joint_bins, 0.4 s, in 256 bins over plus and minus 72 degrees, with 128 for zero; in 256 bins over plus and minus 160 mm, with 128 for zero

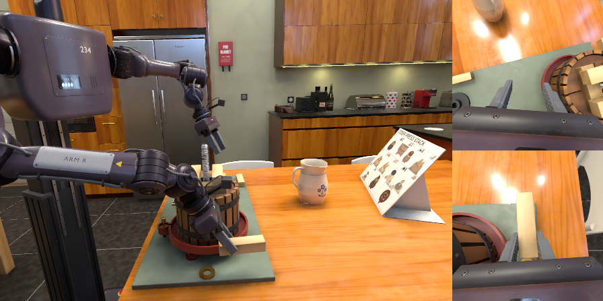R joints 41 17 -55 64 -37 -36 -123, 633 -28 885, 46 28 -84, 52 -86 0, 31. L joints 75 71 -86 125 -68 -33 -35, 464 271 1044, 45 5 -89, 13 -99 1, 54. Torso joints 865. Base. Camera 853 -511 1265, -41 88 -25, 91 41 -3

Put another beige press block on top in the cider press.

126 136 142 162 97 108 156 1 123 126 126 120 124 119 154 125 128 128 128 128
